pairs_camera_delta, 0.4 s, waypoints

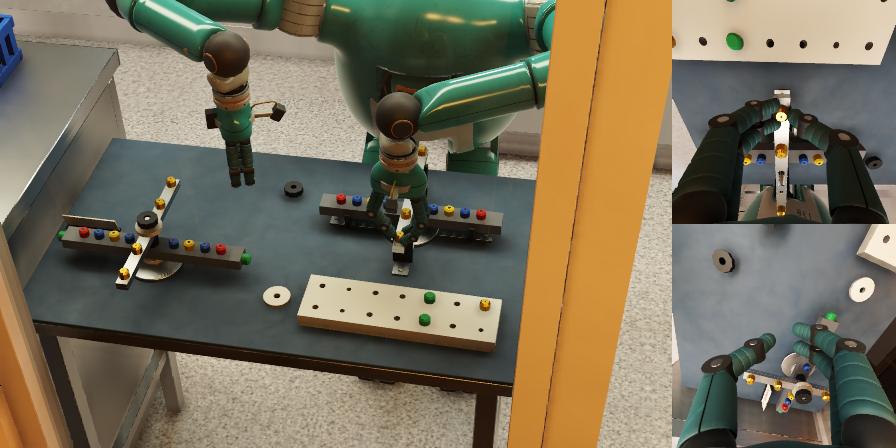R -160 -88 1844, 4 74 67, 16 65 -74, 18, tips 0 -18 145, 12 17 146, -12 18 147. L 103 13 1795, 3 75 66, -97 -14 21, 6, tips 0 12 145, 12 -12 146, -12 -10 146. Base. Camera 1303, -4 -75 -66

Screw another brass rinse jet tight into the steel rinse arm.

R: position x=+0 y=+0 z=+0 thumb thumb_x=+0 thumb_y=+1 thumb_z=+0 index index_x=+0 index_y=+0 index_z=+0 middle middle_x=+0 middle_y=+0 middle_z=+0 | L: position x=+1 y=-1 z=+1 rotation rx=+1.8 ry=+35.9 rz=+31.8 grip=-6 thumb thumb_x=+0 thumb_y=-16 thumb_z=-8 index index_x=+0 index_y=+13 index_z=-6 middle middle_x=+0 middle_y=+11 middle_z=-5 | base forward=+0 left=+0 turn_left=+0.0
